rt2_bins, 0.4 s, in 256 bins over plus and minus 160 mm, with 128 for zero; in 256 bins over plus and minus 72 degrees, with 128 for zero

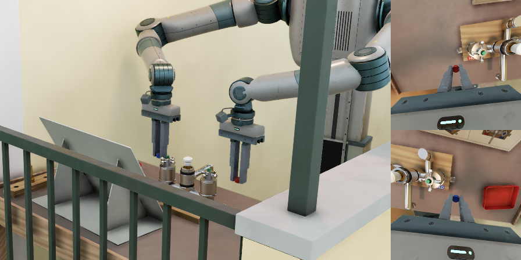R 488 -411 116, 0 0 -100, -18 -98 0, 20. L 550 -98 117, 0 0 -100, -17 -98 0, 20. Base. Camera 2035 572 701, -84 -47 -26, -49 87 4

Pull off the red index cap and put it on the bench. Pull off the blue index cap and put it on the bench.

0 121 121 70 128 128 128 237 125 137 69 128 128 128 238 128 128 128
